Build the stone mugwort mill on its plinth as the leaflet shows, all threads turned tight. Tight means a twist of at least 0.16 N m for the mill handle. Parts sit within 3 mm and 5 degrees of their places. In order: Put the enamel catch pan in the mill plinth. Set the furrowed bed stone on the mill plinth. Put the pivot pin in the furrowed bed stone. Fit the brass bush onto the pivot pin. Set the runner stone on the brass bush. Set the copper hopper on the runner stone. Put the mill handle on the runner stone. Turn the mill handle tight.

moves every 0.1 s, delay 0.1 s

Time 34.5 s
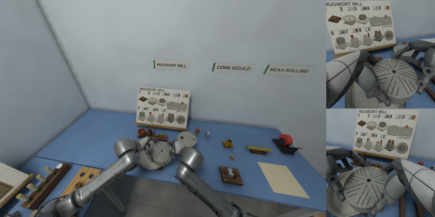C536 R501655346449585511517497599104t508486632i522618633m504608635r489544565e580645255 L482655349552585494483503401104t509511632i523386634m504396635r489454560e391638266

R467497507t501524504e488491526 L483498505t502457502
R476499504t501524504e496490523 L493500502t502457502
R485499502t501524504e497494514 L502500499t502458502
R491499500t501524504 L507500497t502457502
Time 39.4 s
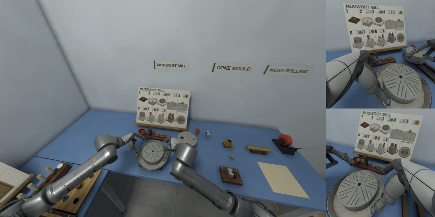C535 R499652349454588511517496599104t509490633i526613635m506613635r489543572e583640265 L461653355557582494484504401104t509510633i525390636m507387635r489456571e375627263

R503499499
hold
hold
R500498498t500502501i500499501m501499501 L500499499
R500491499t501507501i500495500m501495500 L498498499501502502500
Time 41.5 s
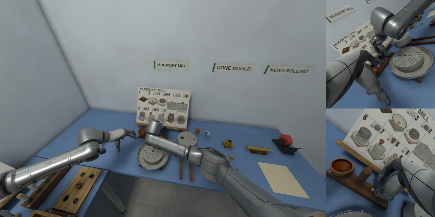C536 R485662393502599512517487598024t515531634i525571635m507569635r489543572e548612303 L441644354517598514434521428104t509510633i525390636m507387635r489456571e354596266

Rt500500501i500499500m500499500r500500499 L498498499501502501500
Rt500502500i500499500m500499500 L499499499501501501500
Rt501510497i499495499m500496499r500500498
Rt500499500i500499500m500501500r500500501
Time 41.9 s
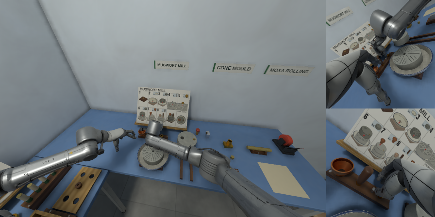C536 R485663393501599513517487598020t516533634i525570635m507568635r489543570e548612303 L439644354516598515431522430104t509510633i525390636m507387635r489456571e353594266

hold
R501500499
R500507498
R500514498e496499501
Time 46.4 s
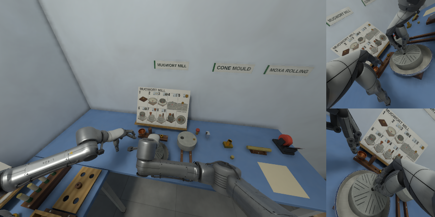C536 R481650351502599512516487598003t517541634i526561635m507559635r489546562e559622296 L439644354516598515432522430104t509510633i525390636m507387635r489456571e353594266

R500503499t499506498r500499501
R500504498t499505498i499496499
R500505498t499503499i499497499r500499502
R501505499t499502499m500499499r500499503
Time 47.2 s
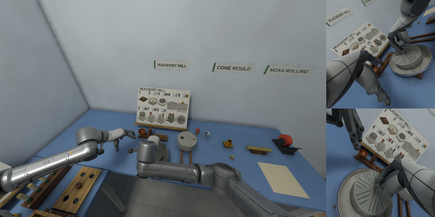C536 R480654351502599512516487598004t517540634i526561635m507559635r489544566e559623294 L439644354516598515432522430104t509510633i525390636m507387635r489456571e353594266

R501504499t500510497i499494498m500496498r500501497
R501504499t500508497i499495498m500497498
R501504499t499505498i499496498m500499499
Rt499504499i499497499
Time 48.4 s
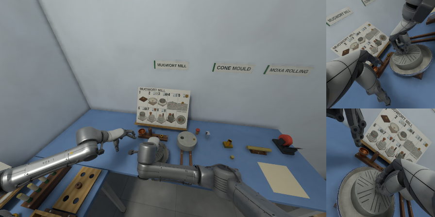C536 R480656351502599512516487598005t517539635i526562636m507559635r489545564e559624293 L439644354516598515432522430104t509510633i525390636m507387635r489456571e353594266

R500498499t500499500i500501500m500502500
R500497499t499497500i500503500m500504500
R501491498t499494500i500506500m500508500r500500502
R502484500t499491500i500509500m500510500r500499505e499493506
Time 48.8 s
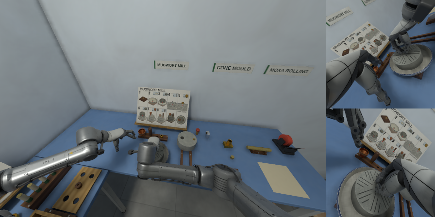C536 R480656351502599512516487598010t516537634i526564636m507563635r489545564e559624294 L440644354516598515432522430104t509510633i525390636m507387635r489456571e353594266

R503478507500504500500t498490500i500510500m500511500r500499505e495490510
R506477514500509500500t499492500i500508500m500508500r500499504e490489510
R508486523500513500500r500500503e486491509
R510496529499516501500r500500502e483491507
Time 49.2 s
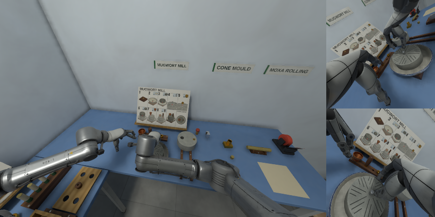C536 R482647355503599512525488596033t515526634i526575636m507575635r489543570e557621297 L439644354516598515432522430104t509510633i525390636m507387635r489456571e353594266

R511501531499518501500e481491507
R512501531500518500500e480488508
R512501531500517500500e483481514
R511501532500517500500e485473519
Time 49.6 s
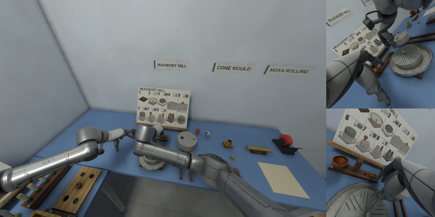C536 R487648369505599509549490586035t514525634i526576636m507576635r489544571e550617300 L440644354516598515432522430104t509510633i525390636m507387635r489456571e353594266

R512501532500518500500e485468521
R512501532500518500500e481466519
R511503532500517501500e476466515
R511506530501517501500e471468511
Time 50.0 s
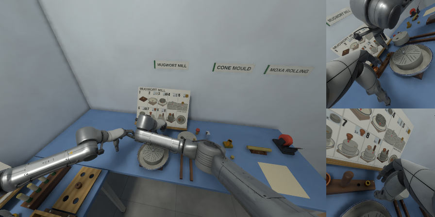C536 R492650385507600506573491568035t514525634i526576636m507576635r489544571e541600309 L440644354516598515432522430104t509510633i525390636m507387635r489456571e353594266

R509515521501512500500e472478505
R506524511501507500500e475488500
R503523504e482494498
R502515500e488497499
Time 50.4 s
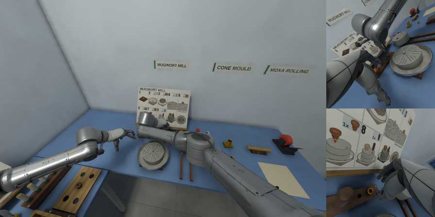C536 R495659392508600506581491558035t514525634i526576636m507576635r489544571e532594310 L440644354516598515432522430104t509510633i525390636m507387635r489456571e353594266

R502509498500500500500e492498499
R501505498e493498499
R501502498e494499499
R500500498
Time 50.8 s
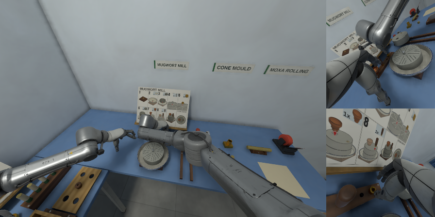C536 R495662392508600506581490558035t514525634i526576636m507576635r489544571e530593310 L440644354516598515432522430104t509510633i525390636m507387635r489456571e353594266

hold
hold
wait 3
R502498497
hold
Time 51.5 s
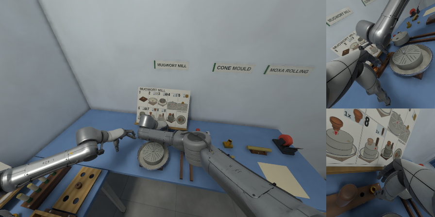C536 R495662392508600506581491558035t514525634i526576636m507576635r489544571e530593310 L440644354516598515432522430104t509510633i525390636m507387635r489456571e353594266

hold
R501499498
hold
R501502498
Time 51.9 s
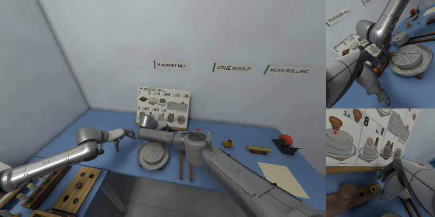C536 R495662392508600506581491558035t514525634i526576636m507576635r489544571e531593310 L440644354516598515432522430104t509510633i525390636m507387635r489456571e353594266

R501506498
R500510498e489500496
R500514498e485498495
R500514498e483501493
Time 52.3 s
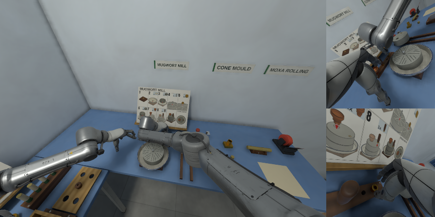C536 R494666392508600505581491558035t514525634i526576636m507576635r489544571e529593310 L440644354516598515432522430104t509510633i525390636m507387635r489456571e353594266

R500512498e483502491
R500507498
R501501498
R502499497
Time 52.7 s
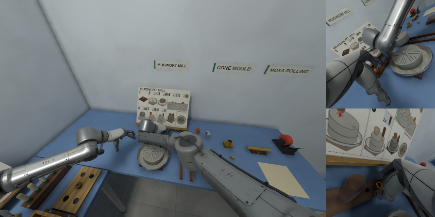C536 R494671392508600505581491558035t514525634i526576636m507576635r489544571e523594307 L440644354516598515432522430104t509510633i525390636m507387635r489456571e353594266

hold
hold
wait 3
R502498497
hold
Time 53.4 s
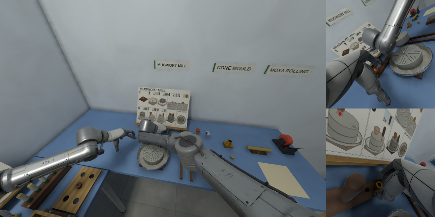C536 R494671392508600506581491558035t514525634i526576636m507576635r489544571e523594307 L440644354516598515432522430104t509510633i525390636m507387635r489456571e353594266

hold
hold
Rt501505500i499494500m500497500
Rt501506500i499493499m500495500
Rt501506500i500493499m500495500
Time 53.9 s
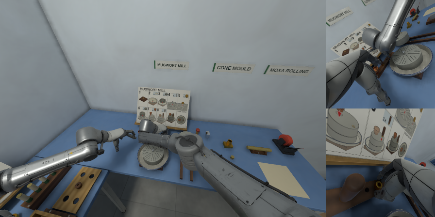C536 R494671392508600506581491558033t515526634i526575636m507575635r489544571e524594308 L440644354516598515432522430104t509510633i525390636m507387635r489456571e353594266

Rt501505500i500494500m500495500
Rt501504500m500495500
Rt500502500m500495500
Rt500500499i500500499m500495500
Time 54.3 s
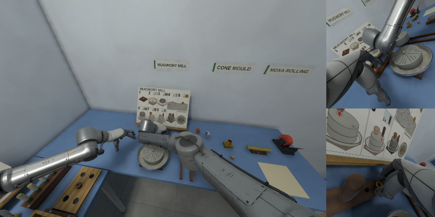C536 R494671392508600506581491558020t516532635i526568636m507569635r489544571e524594308 L440644354516598515432522430104t509510633i525390636m507387635r489456571e353594266

Rt501505499i500496499m500499499
Rt501513497i499493498m500497498r500500498
Rt502517495i499491498m500495497r500500497
R501494498t501515496r500500497
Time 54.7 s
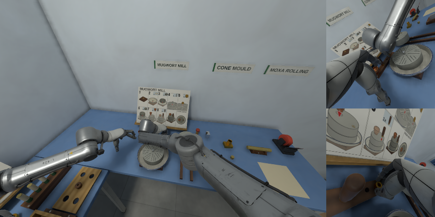C536 R494671392508600505581491558017t516534634i526566636m507567635r489544570e524594308 L440644354516598515432522430104t509510633i525390636m507387635r489456571e353594266

R501485498t501515496m500494498r500500497e508488508
R502474498t501515496i498491497r500500497e517479514
R502463497t501516495i498490497m499493497r500500497e520473517
R500457493500497500500t502518494i498489496m499492496r500501497e525468518
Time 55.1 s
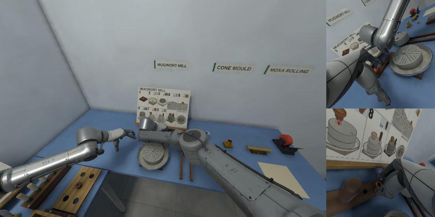C536 R494665392508600506581490558016t516534634i526566636m507567635r489544566e529589311 L440644354516598515432522430104t509510633i525390636m507387635r489456571e353594266

R497456483500492500500t502520493m499491496r500501497e533468518
R494465474499487500500t502520493i497489496m500492497r500501497e534475513
R492481469499484500500t502520493r500501497e528486508
R491493465499482500500t502519493i497488496e526494504
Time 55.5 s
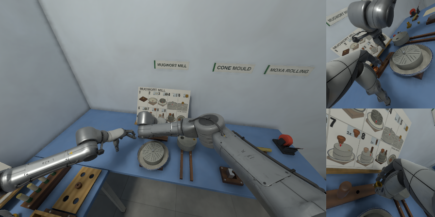C536 R492648384507599507572490569015t516535634i526566636m506565634r489545562e546575320 L440644354516598515432522430104t509510633i525390636m507387635r489456571e353594266

R490498464499482500500t502519494r500501499e523496502
R490499465499482500500t501519494e517495502
R490499465499481500500t501519494e517496501
R490499464499481500500t501519493e514496501
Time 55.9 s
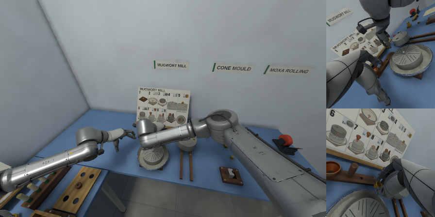C536 R487647369505599509551490585015t516535634i526566636m506565635r489546560e555573321 L439644354516598515432522430104t509510633i525390636m507387635r489456571e353594266

R491500465499482500500t501519493e511495501
R491500467499483500500t501519493
R492500471499485501500t501519494
R494502477499488501500t501519494
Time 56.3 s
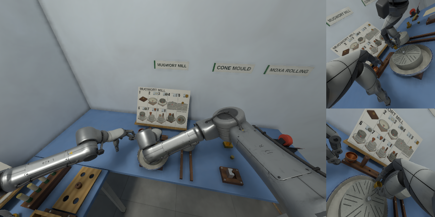C536 R482647356502600509527490596015t516535634i526566636m506565635r489546560e560572321 L439644354516598515432522430104t509510633i525390636m507387635r489456571e353594266

R497503484500492500500t501519494
R498504491500495500500t501519494
R499504496t501519494
R500503498t501519493
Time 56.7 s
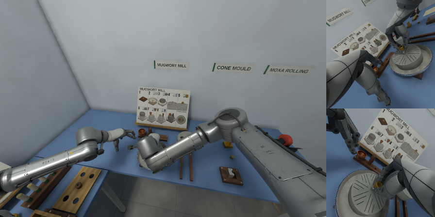C536 R481649350501600509516491598015t516535634i526566636m506565635r489546560e561573321 L439644354516598515432522430104t509510633i525390636m507387635r489456571e353594266

R501501499t501519493
Rt501519493
Rt501519494
Rt501519494
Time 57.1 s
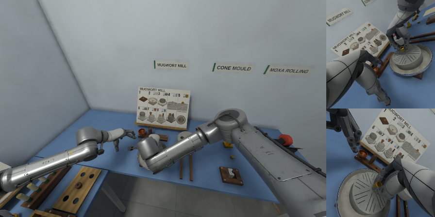C536 R481650350501600509516491598015t516535634i526566636m506565635r489546560e561573321 L439644354516598515432522430104t509510633i525390636m507387635r489456571e353594266

Rt501519494
Rt501519494
R501500500t501519494
Rt501519494
Rt501519494
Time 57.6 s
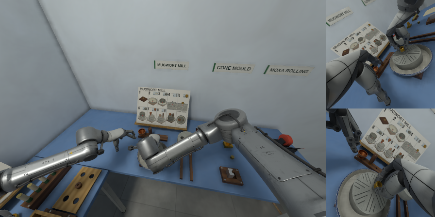C536 R481650350501600509516491598015t516535634i526566636m506565635r489546560e561573320 L439644354516598515432522430104t509510633i525390636m507387635r489456571e353594266

R500499499t501519494
Rt501519494
Rt501519494
R501500499500500502500t500519494
R502502500500500503500t500519494
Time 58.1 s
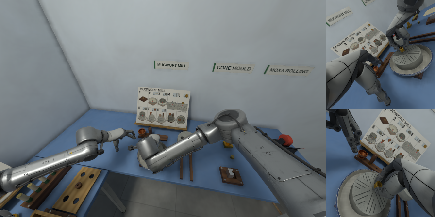C536 R481650350501600509516491598015t516535634i526566636m506565635r489546560e561574320 L439644354516598515432522430104t509510633i525390636m507387635r489456571e353594266

R502503500500500503500t500519494i498487496e502500500
R501504500t500519494e500500500
R500503500500500501500t500520494m500493498
R500504499t500520494
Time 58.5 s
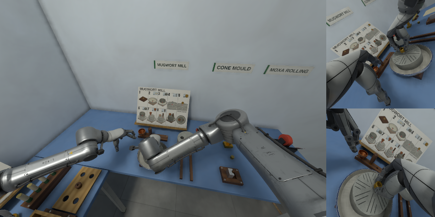C536 R481652351498600509517492598015t516535634i527566636m506565635r489546560e562574320 L439644354516598515432522430104t509510633i525390636m507387635r489456571e353594266

R501504498t500520493
R501504498t500520493m500493497
R501504499t500519493
R501504499t500519493
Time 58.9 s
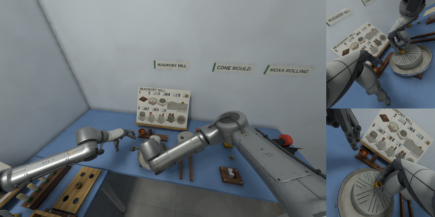C536 R481654351497600509517492598015t516535634i527566636m507565635r489546560e562576320 L439644354516598515432522430104t509510633i525390636m507387635r489456571e353594266

R501504499t500519494
R501503499t500519494
R501501499t500519494
Rt500520493
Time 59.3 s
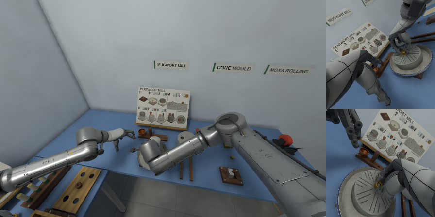C536 R481656351497600509517492598015t516535634i527566636m507565635r489546560e562577320 L439644354516598515432522430104t509510633i525390636m507387635r489456571e353594266

R501500499t500520493
Rt500520493
Rt500515495i497491497m500495498
Rt500505499i499497499m500498499
R501499499t500499500i501500500m500501500
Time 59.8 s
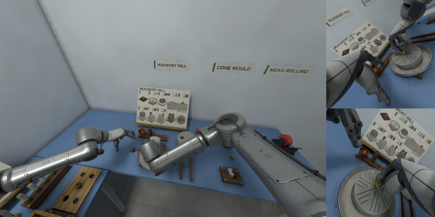C536 R481656351497600509517492598016t516534634i526566636m507565635r489546560e562577320 L439644354516598515432522430104t509510633i525390636m507387635r489456571e353594266

Ri501501500
Ri500501500m500501500
Rt500500499i499501500m500501500
R500497499t500498500i499503500m500503500
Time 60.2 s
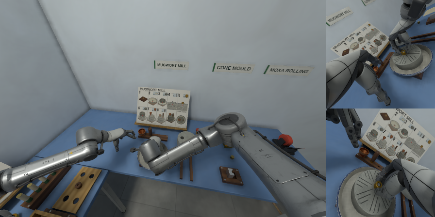C536 R481656351497600509517492598019t516532634i527568636m507567635r489546560e562577320 L439644354516598515432522430104t509510633i525390636m507387635r489456571e353594266

R500490499t499494500i499508499m500507500r500499503
R502482499t499491500i499510499m500510500r500499506 L502498499
R510473501500500502500t498490500i499510500m500511500r500499506e514481503 L507497500498498499500
R520469504500499504500t498490500i500509500m500510500r500499506 L514497502497496498500
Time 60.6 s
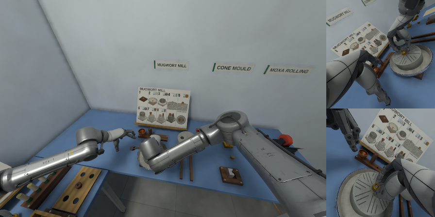C536 R481651351497600509517492598035t514525634i526577635m507576635r489545565e563575320 L440644354516598515432522430104t509510633i525390636m507387635r489456571e353594266

R536479510500499506500t498490500i500509500m500510500r500499505 L524495504495494496500
R549492514501500509500t498489500i500510500m500510500e560496488 L532494506493491494500
R556499516501500510500t498489500i500511500m500511500e564499482 L538493507492489493500
R557501515501499510500t498489499i500511500m500511500e563499477 L541492508491489492500
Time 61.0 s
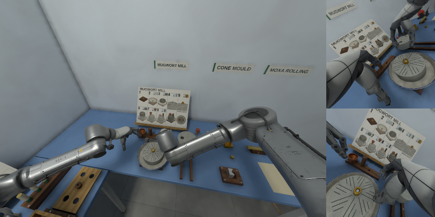C536 R500644357484598510517493598065t512510634i526591636m507591635r489544571e588569316 L453642356523597507444519420104t509510633i525390636m507387635r489456571e362607274

R555501515501499510500t498490499i500510500m500511500e561500472 L543492509491489492500
R555500515501500511500t498490500i500510500m500511500e556500469 L545493510491488492500
R555500515501500511500t498489500i500510500m500510500 L547495512491488492500
R555500515501499510500t498490499m500510500 L548497513492490492500
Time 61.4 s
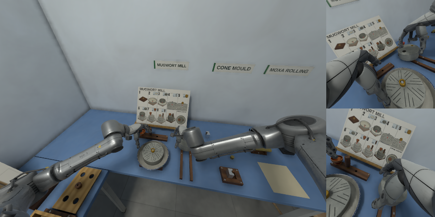C536 R520644363471595511517494598090t510498634i526603636m507604635r489544571e607569306 L470640360533594499459513410104t509510633i525390636m507387635r489456571e374617282

R556501515501499510500i500507499m500507500e541500465 L549499515494491493500
R556501515501500510500e535501466 L548501516495492494500
R555501515501500511500e530503467 L547503518496493494500
R552504515501500510500e523505472 L547505519498495495500
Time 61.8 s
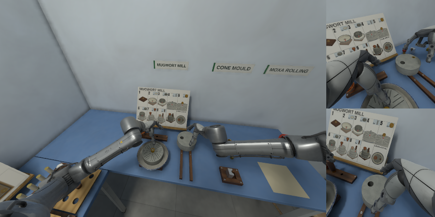C536 R546645371456589511517496598104t509490633i526612635m507612635r489544571e628569287 L494640368544589494473507404104t509510633i525390636m507387635r489456571e399628295

R541513512501500508500 L546506519498495496500
R527521508501500506500 L546506519498495495500
R513522503 L544509519498495495500
R503517500 L540513518499495496500
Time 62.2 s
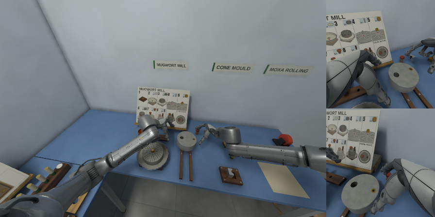C536 R559652375448584512517497599104t509490633i526612635m507612635r489544571e631576280 L514643377551586493480504402104t509510633i525390636m507387635r489456571e418631301

R499511499 L527520512500496497500
R498506499 L514527506500498498500
L503524502
R498500499 L498517500
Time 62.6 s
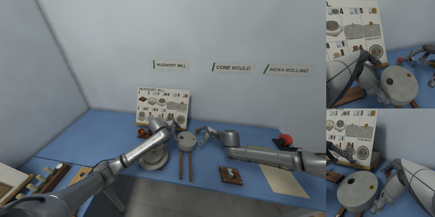C536 R559656375448584512517496598104t509490633i526612635m507612635r489544571e631580280 L523653381553584494483503401104t509510633i525390636m507387635r489456571e428634300

L498511499
L499506499
L499502499
hold
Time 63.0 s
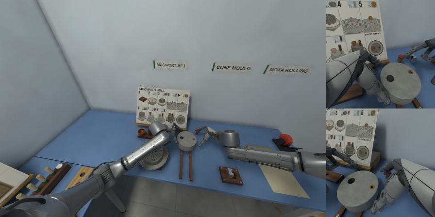C536 R559656375448584512517496598104t509490633i526612635m507612635r489544571e631580280 L523656381553584494484503401104t509510633i525390636m507387635r489456571e428635299

hold
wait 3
R497498499 L497499500
hold
hold
